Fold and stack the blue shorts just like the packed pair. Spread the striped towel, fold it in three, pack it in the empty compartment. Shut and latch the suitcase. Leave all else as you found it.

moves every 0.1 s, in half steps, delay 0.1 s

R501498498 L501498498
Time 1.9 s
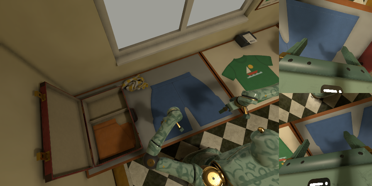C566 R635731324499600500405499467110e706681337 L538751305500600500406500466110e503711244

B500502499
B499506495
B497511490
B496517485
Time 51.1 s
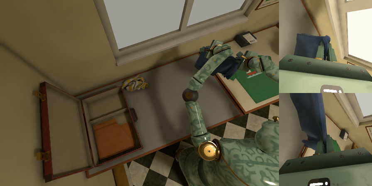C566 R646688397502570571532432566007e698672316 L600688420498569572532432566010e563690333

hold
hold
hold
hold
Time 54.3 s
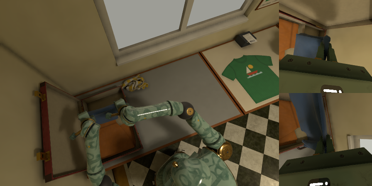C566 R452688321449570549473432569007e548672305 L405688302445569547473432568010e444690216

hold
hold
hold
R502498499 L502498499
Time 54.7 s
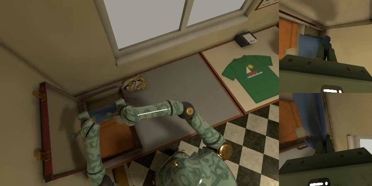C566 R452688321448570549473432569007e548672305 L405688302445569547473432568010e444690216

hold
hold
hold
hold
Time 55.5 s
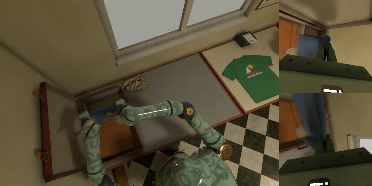C566 R452688321449570549473432569007e548672305 L405688302445569547473432568010e444690217

hold
hold
hold
hold
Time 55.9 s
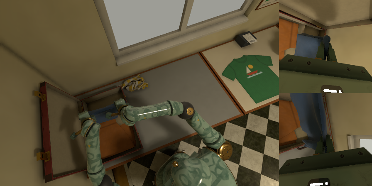C566 R452688321449570549473432569007e548672305 L405688302445569547473432568010e444690217

hold
hold
hold
hold
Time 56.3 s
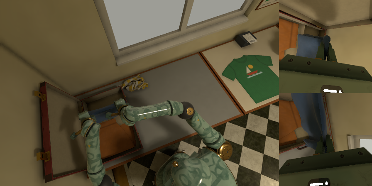C566 R452688321449570549473432569007e548672305 L405688302445569547473432568010e444690217

hold
hold
hold
hold
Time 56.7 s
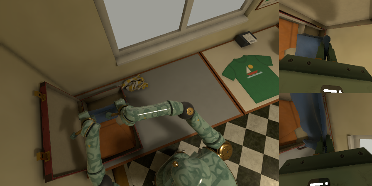C566 R452688321449570549473432569007e548672305 L405688302445569547473432568010e444690217

hold
hold
hold
hold
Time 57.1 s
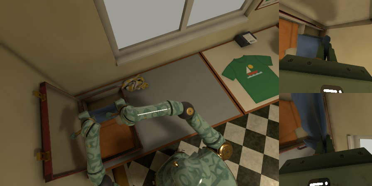C566 R452688321449570549473432569007e548672305 L405688302445569547473432568010e444690217

hold
hold
hold
hold
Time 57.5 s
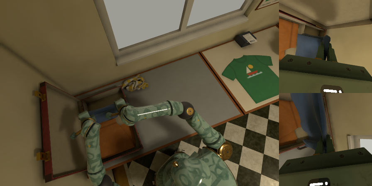C566 R452688321449570549473432569007e548672305 L405688302445569547473432568010e444690217

hold
R498502494 L497502492500500500500
R492508486500500500500 L490508487
R485514478 L482514481499500498500
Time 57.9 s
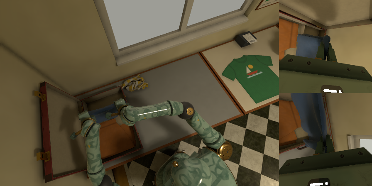C566 R452689321449570549473432569007e547672305 L405689301445569547473432568010e444691216

R483518475499500498500 L478520479497500500500
R481524477 L480526478
R481530477499500498500 L480528478497500500500
R487534480 L484532480
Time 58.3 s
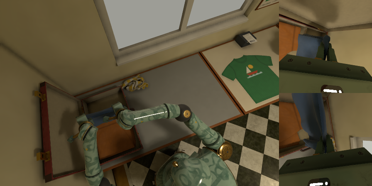C566 R448693316449571548473433569007e544674302 L400693298445570546473433569010e441694212

R493534482498500501500 L490534485
R497536487 L493536488497500500500
R498538488499500498500 L495540491
R498542491499500498500 L495542491
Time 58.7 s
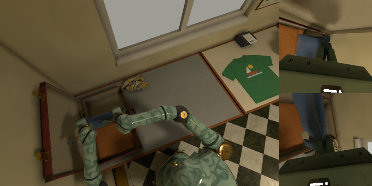C566 R445701313449572548473434570007e542678302 L398701294446571545473434570010e438699208

R500544490 L498544491
R502542493 L499542493499500498500
R503538495499500498500 L501538494
R502530496 L499530496
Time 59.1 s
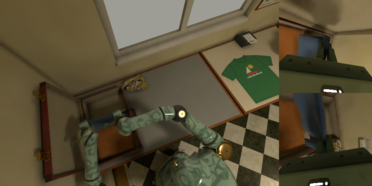C566 R444710311450572547473435571007e541682304 L397710293446571545472435571010e436704205

R502520499 L500522497
R503510498 L502510499
R504502499
hold
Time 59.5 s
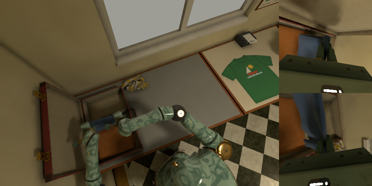C566 R444715311450573547472435571007e540684305 L397715292446572544472435571010e435707204

hold
hold
hold
hold
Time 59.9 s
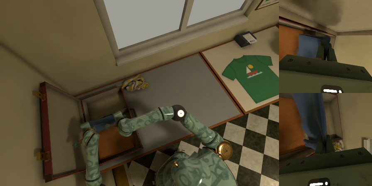C566 R444715311450573547472435571007e540684305 L397715292446572544472435571010e435707204

hold
hold
hold
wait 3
R501490502 L498490501
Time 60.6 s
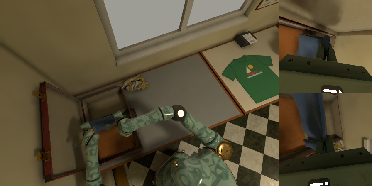C566 R444715311450573547472435571007e540684305 L397715292446572544472435571010e435707204

R498484504 L495482504
R496480508 L493478508498498501500
R494480515500500500500 L491480515
R490486526 L487486526
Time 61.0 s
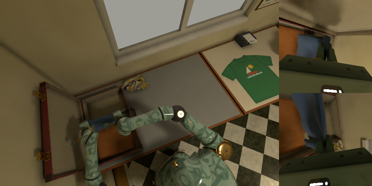C566 R443713312450573547472435571007e540683304 L396713294446572544472436571010e436706206

R487494536 L483492537502500503500
R486498540501500502500 L483498539
R487500536504500502500 L486500534504500502500
R495508519 L494506518
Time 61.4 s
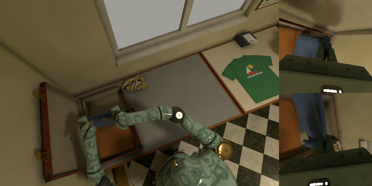C566 R440712320450573547473435571007e538685303 L392712301446572544472435571010e439704213

R503516500 L498516501
R507526489 L504526489
R509532483500500500500 L506532482
R511532478 L508534478
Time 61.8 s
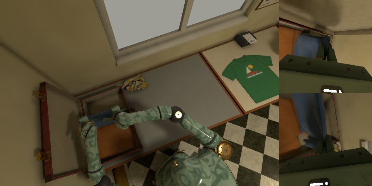C566 R440717320450572548473434570007e538687304 L392717301445571545473434570010e439706213

R513528477499500498500 L508530475
R513526474 L510526474497500500500
R514526473497500500500 L510526471
R514526473 L510526471497498500500e489508470
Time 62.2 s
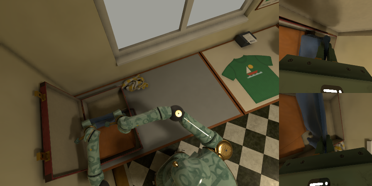C566 R442723315450573547473435571007e539689306 L394723297446571544473435571010e436711207

R514526473499500498500 L509526473496498498500
R514524473498500497500 L509526473
R514524473496500498500e497514505 L510528471497500500500
R514526473496500498500 L510526471497500500500
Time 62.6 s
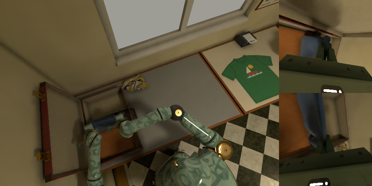C566 R444729310450574546472437572007e539690307 L396729291446572543472437572010e434713201

R514526473 L510524471496500498500
R514524473498500497500 L509526470
R515524470496500498500 L509526470496500498500
R513526472496500498500 L510526471
